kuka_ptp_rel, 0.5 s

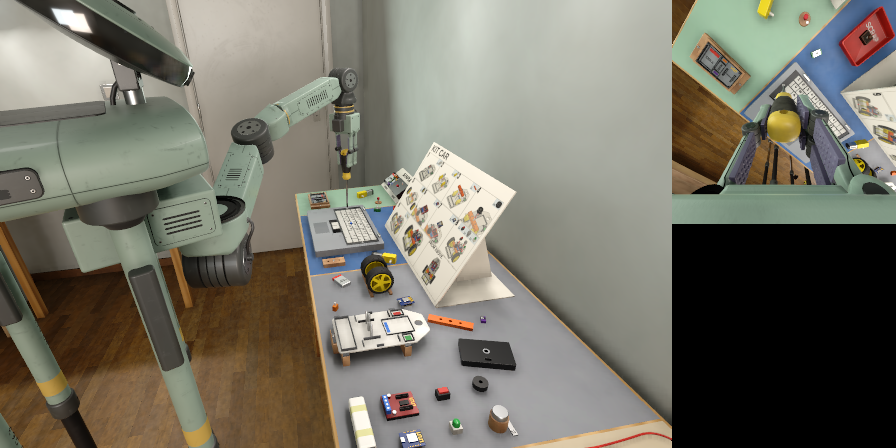R joints -62 114 87 49 73 107 -15, 740 369 198, 0 0 -100, 43 -91 0, 31. Torso joints 615. Base. Camera 125 -665 555, 43 79 -44, 86 -50 -5

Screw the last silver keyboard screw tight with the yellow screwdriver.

PTP_REL {A1 -0.62, A2 1.91, A3 3.91, A4 0.51, A5 -3.98, A6 -1.89, A7 -62.86}
GRIP(21.5)
